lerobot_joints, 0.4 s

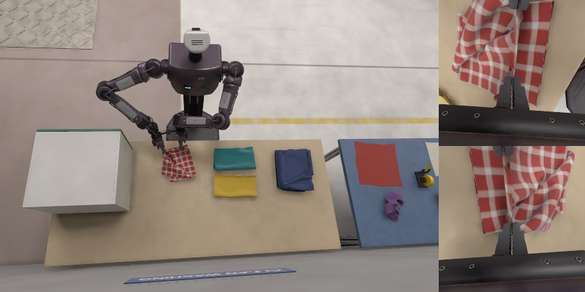R joints 63 69 -119 115 -3 -27 0, 398 -210 886, 47 29 -84, 82 21 53, 2. L joints 67 -11 -119 86 -69 -53 113, 368 -96 886, 55 -2 -84, -82 -22 -53, 2. Torso joints 877. Base. Camera 987 -37 2686, -33 11 -94, 4 99 10
{"right_j1.pos": 62.8, "right_j2.pos": 68.6, "right_j3.pos": -119.1, "right_j4.pos": 115.2, "right_j5.pos": -3.2, "right_j6.pos": -26.8, "right_j7.pos": 0.0, "right_grip.pos": 2, "left_j1.pos": 67.5, "left_j2.pos": -11.2, "left_j3.pos": -119.4, "left_j4.pos": 85.6, "left_j5.pos": -69.0, "left_j6.pos": -53.3, "left_j7.pos": 113.5, "left_grip.pos": 2, "t1.pos": 877.1, "forward.pos": 0.0, "left.pos": 0.0, "turn_left.pos": 0.0}

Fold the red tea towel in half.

{"right_j1.pos": 62.9, "right_j2.pos": 68.6, "right_j3.pos": -119.3, "right_j4.pos": 115.2, "right_j5.pos": -3.1, "right_j6.pos": -26.8, "right_j7.pos": 0.0, "right_grip.pos": 0, "left_j1.pos": 67.3, "left_j2.pos": -11.3, "left_j3.pos": -119.3, "left_j4.pos": 85.5, "left_j5.pos": -69.1, "left_j6.pos": -53.4, "left_j7.pos": 113.4, "left_grip.pos": 0, "t1.pos": 923.5, "forward.pos": 0.0, "left.pos": -0.1, "turn_left.pos": 0.0}
